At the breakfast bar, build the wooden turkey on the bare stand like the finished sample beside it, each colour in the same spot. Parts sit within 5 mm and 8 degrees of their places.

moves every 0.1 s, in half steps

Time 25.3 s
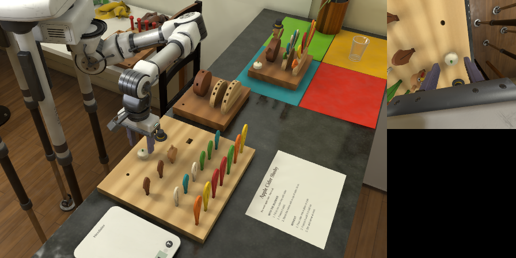C544 R463699437501600500413501549053e499645519

R500540500
R500536500
R500526500
R500514500
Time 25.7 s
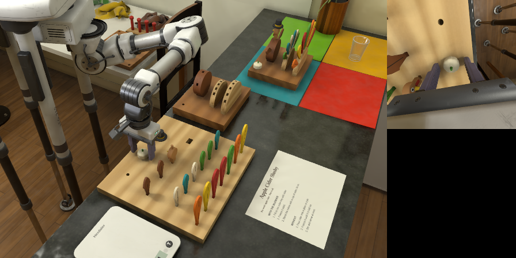C544 R463706437501600500413501549053e500648519

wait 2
R500498500500500500460
R500500500500500500460
R500500500500500500460
hold
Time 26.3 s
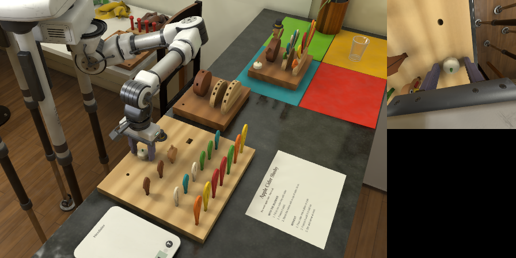C544 R463707437501600500413501549049e500648519

hold
R500500500500500500460
R500500500500500500490
R500500500500500500490
R500500500500500500490
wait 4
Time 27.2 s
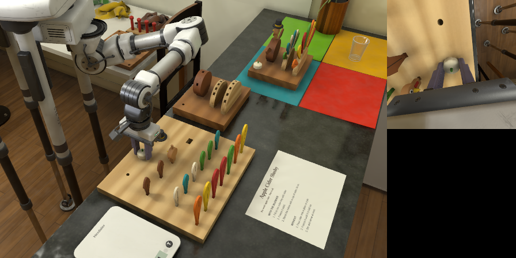C544 R463707437501600500413501549031e500648519

R500486500
R500472502
R507460511
R514454523
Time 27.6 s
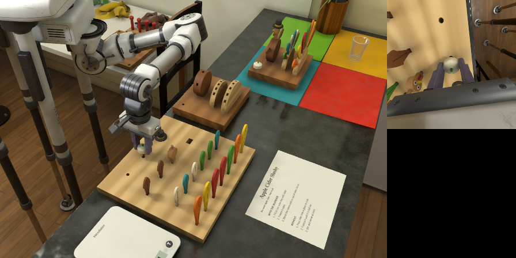C544 R464700438501600500413501549031e499646521

R526452549
R538456573
R544464588
R545474594500500500500
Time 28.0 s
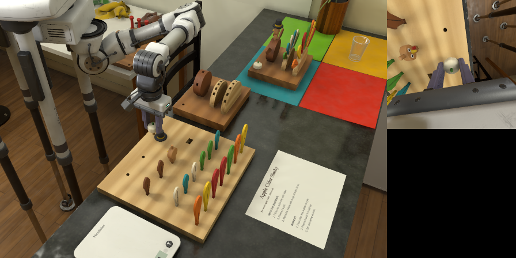C544 R472692454501600500413501549031e498644537

R545482596
R546488598
R544496599
R544502599e449506605
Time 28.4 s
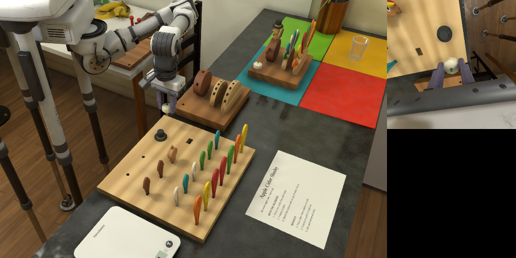C544 R481690474501600499413501549031e492649560

R544508599e440502601
R543514597e440514592
R539524585e439508580
R534530572e445502562
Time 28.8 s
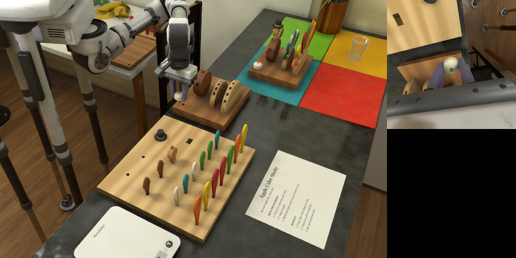C544 R490694493501600500413501549031e479651580

R523528546
R511524522
R504514507
hold
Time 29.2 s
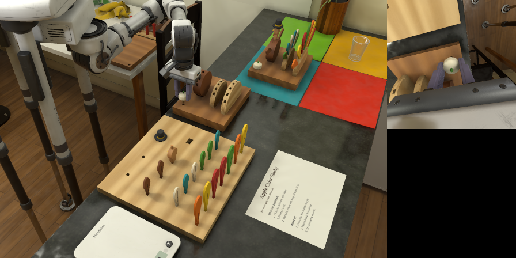C544 R493698498501600500413501549031e475652586

R500500500
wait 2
R500502498
R500506500
R500510500
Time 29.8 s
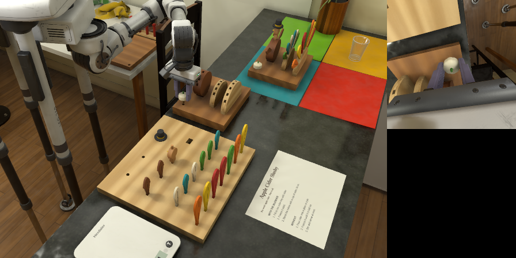C544 R493699498501600500413501549031e475653585

R500510500
R500510500
R500510500
R500510500
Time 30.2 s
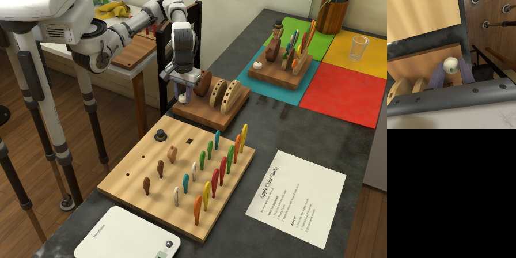C544 R493701498501600500413501549031e475654586

R500510500
R500512500
R500512500
R500510500
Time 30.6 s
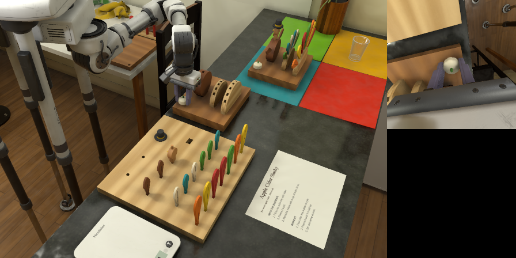C544 R493703498501600500413500549031e475655586

R500508500
R500506500
hold
hold
R500500500
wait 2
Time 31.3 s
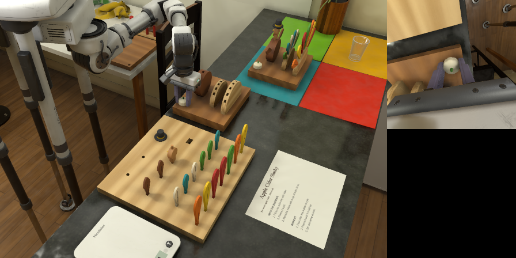C544 R493704498501600500413501549031e475655586

hold
R500500500500500500518
hold
hold
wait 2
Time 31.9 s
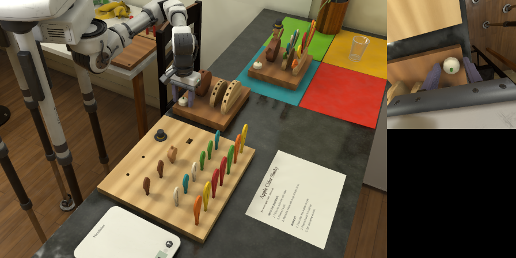C544 R493704498501600500413501549049e475655586

hold
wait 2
R496488493
R491476481
R485464454
